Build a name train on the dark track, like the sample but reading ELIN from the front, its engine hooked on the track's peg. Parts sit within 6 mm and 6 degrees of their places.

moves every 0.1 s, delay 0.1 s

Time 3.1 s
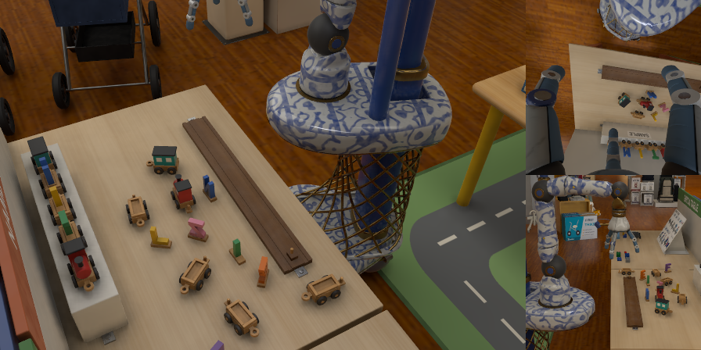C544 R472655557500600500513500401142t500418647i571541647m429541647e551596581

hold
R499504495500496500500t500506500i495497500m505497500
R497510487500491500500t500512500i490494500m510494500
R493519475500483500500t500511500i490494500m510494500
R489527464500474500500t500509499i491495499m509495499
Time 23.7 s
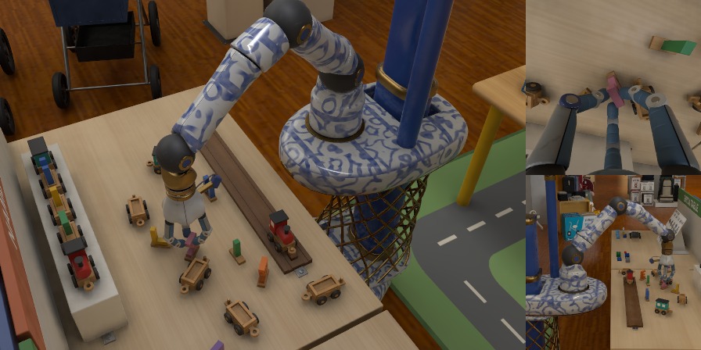C544 R459727438499600501526501403016t500486646i515509647m486507646e512622485

Rm503501499
Ri492494496
hold
R500498500
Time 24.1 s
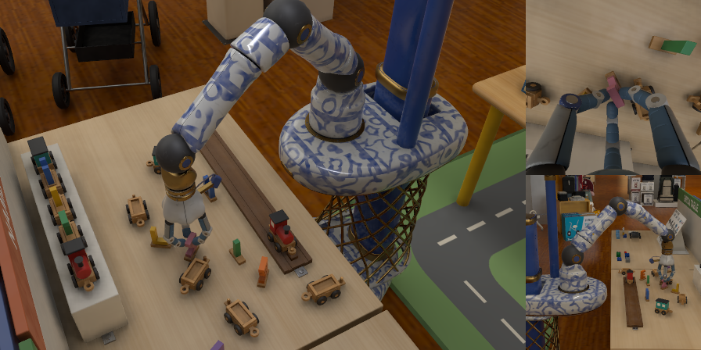C544 R459727438499600501526501403014t500487645i515509647m487506645e512622485

R500491500
R500482501
R501472504500503500500i493493496m504502499
R502468507500509499500
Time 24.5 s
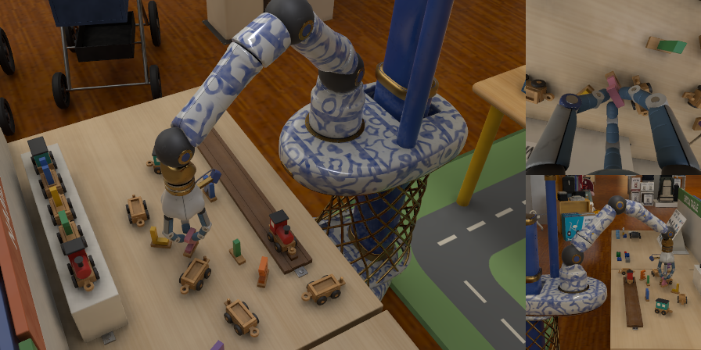C544 R459721439499600500526501403014t500487645i515509647m487506645e512621486

R503476510499524499500
R503488511498540499500
R503495512498547498500e512494501
R503498513498548498500
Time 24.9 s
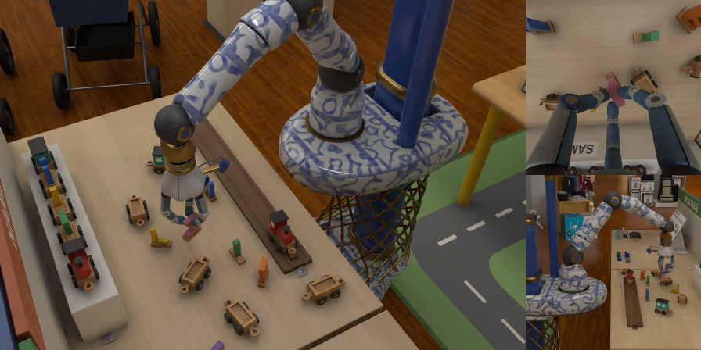C544 R460713443500600498484498401014t500487645i516508647m488506645e516616490

R503499512498549499500i492493496m502501500
R503500511498549500500
R503501510498546500500
R503504509498541500500
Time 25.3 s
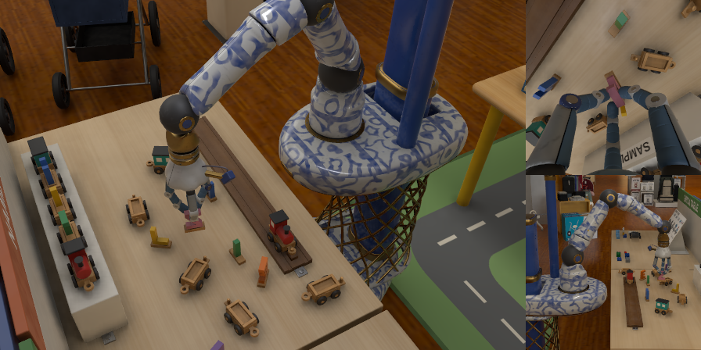C544 R461713447499600495424496435014t500487645i516508647m487506646e522613490

R502509510499529501500
R502515511500516501500
R502518508500507500500
R501517504
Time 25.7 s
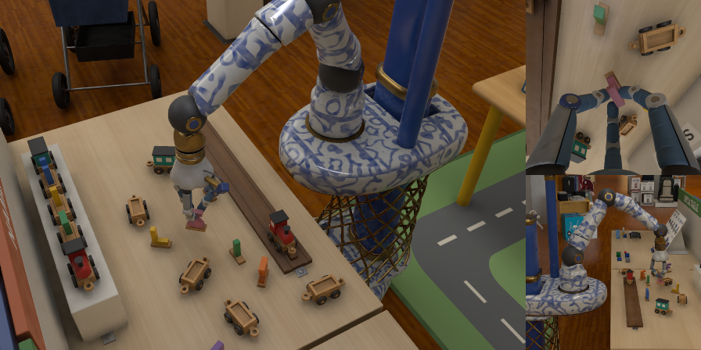C544 R462718451497600494406495467014t500487645i516508647m487506646e524612490

R501511501
hold
hold
R500499500
hold
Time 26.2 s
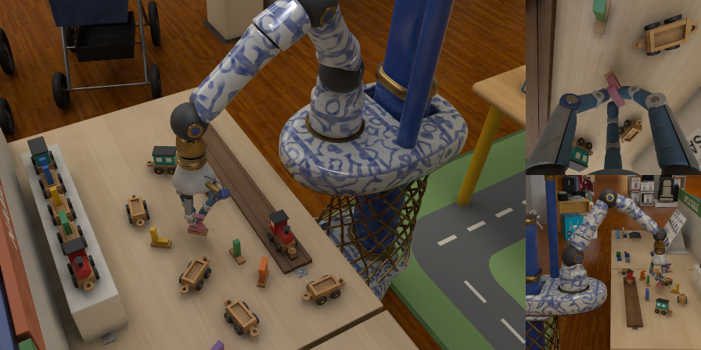C544 R462721452497600494406495468014t500487645i516508647m487506646e523613489

hold
R499504500500504500500
R499508501500508500500
R499509501500507500500
R500508501500505501500
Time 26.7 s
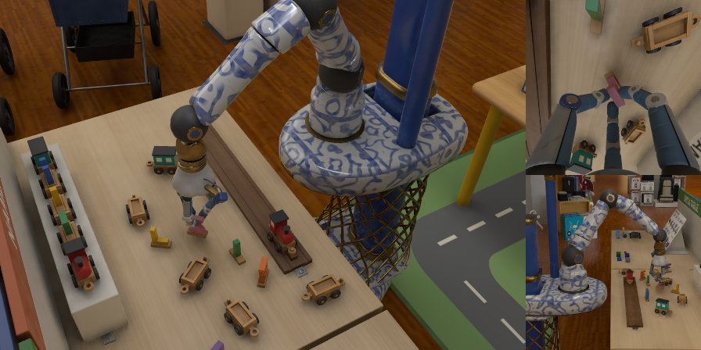C544 R462724452497600494404495474014t500487645i516508647m487506646e523614488

R500508500
R500507500
hold
hold
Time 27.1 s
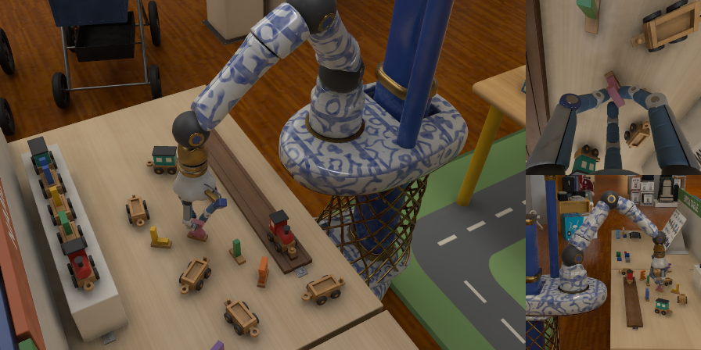C544 R462727452496600494403494477014t500487645i516508647m487506646e523615487

hold
R500500500t500501500i496497498m501501500
Rt500501500i499500500m501500500
Rt500499500i501500500m499501500
Rt500498500i501500500m498501500
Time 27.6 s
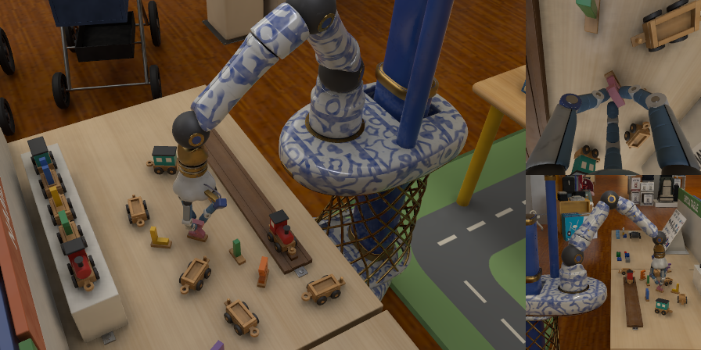C544 R462727452496600494403494477015t500486646i517508647m487506646e522615486

Rt500497500i502500500m497502500
Rt500497500i502501499m497502500
Rt500494500i504503499m495503500
Rt500494501i502502500m496503501
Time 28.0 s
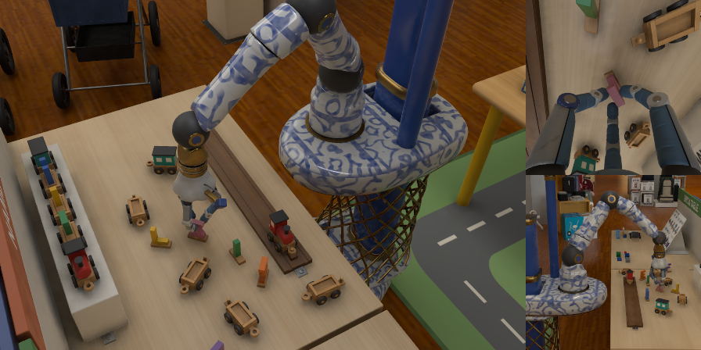C544 R462727452496600494403494477020t500484646i519509647m485508646e522615486

Ri501502500
Rm498502501
Rt500499500
Rt500499500
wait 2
R500490501
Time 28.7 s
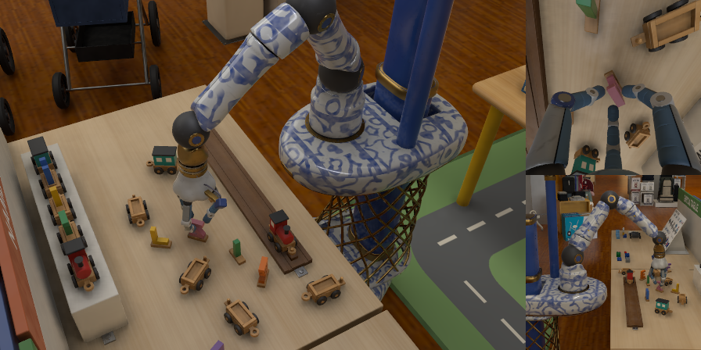C544 R462727452496600494403494477030t500477647i520512647m480511647e522615486

R501481501e508493505
R501474501e510491507
R501472501e509491510
R501467502e509490512
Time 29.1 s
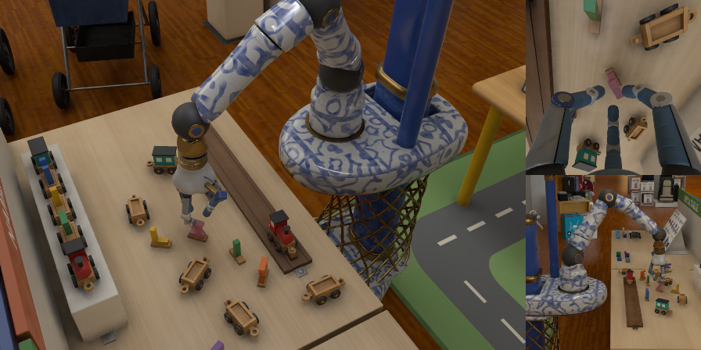C544 R462720452496600494403494477030t500477647i520512647m480511647e525613488

R501465501500500499500
R501469500
R500476500
R500486500
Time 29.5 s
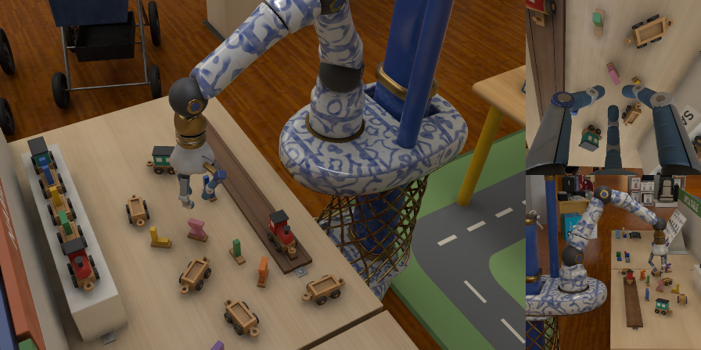C544 R463707453496600494403495477030t500477647i520512647m480511647e529609494

R500495500
hold
hold
R504503492500502500500t500497500i502501500m498502500
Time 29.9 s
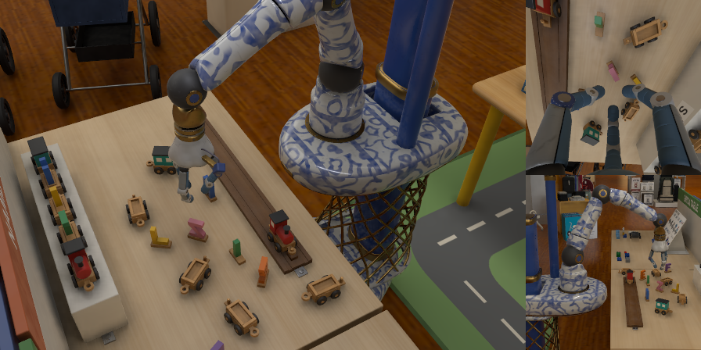C544 R463703453496600494403495477030t500477647i520512647m480511647e529608495

R509506482500505500500t500492500i507504500m493504500
R515510469501510500500t500487500i511507500m488507500
R519513460501513499500t500487500i511507500m488507500
R523517451501515499500i508505500
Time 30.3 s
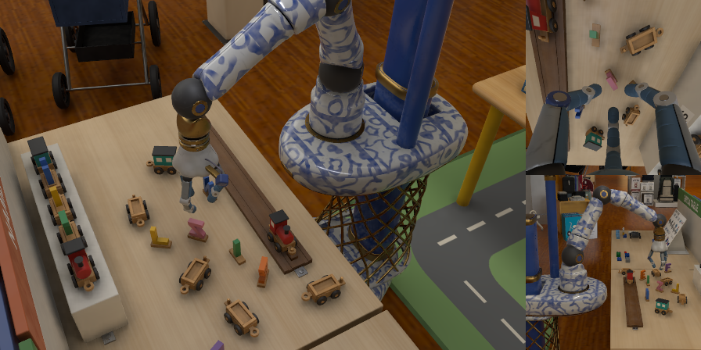C544 R465705448496600495402495482039t500472647i524514647m477514647e530610491

R525518447501516499500
R527518445501517499500
R527519444501517499500e511532464
R527519445500517499500e510534466
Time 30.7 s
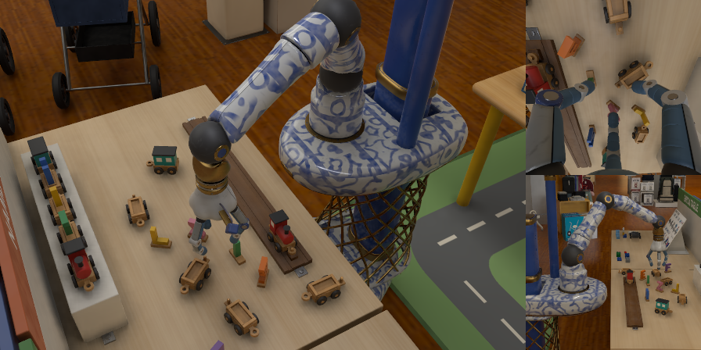C544 R477713424497600499400497508062t500461647i534520647m467519647e534620477

R526518446500517498500e506536470
R521515455500515498500e502533476
R516514465500512499500
R510515479
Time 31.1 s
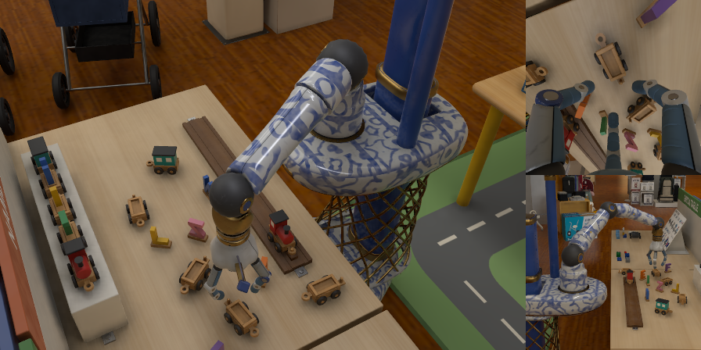C544 R488720403499600501405499531062t500461647i534520647m466519647e536635464

R505516490499502500500
R501510497
hold
R499499500499500500500
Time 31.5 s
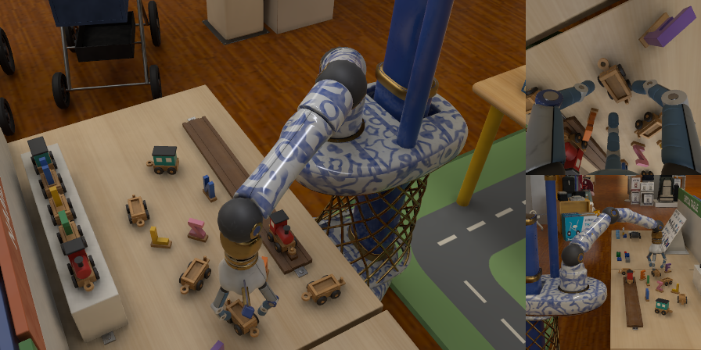C544 R491726397500600501407499537062t500461647i534520647m466519647e536641460

hold
R500501501
R501507501
R501512501t500503500i497498500m503498500
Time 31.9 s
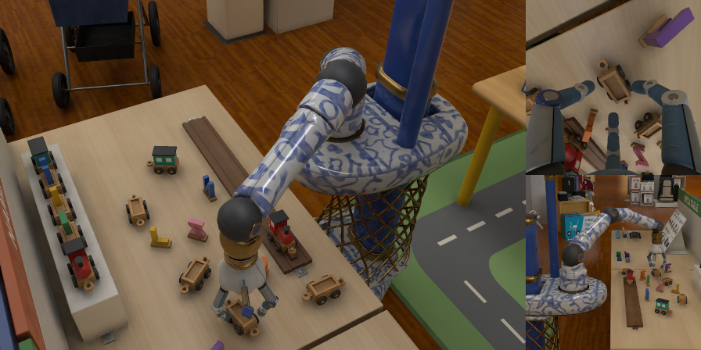C544 R491726397500600500407500537062t500461647i534520647m466519647e536641460

R500514501t500509500i493496500m508496500
R500513501t500512500i489494500m511494500
R500508501t500503499i496498499m504498499
R500503500t500506498i492495497m508495497
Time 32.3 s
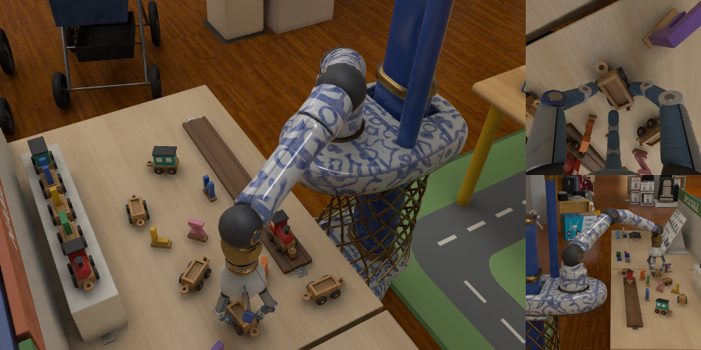C544 R491732397500600500407500537048t500469647i528516647m473516647e536642459

Ri493495497
hold
Ri493496498
Rm505499499
hold
Rm505500499
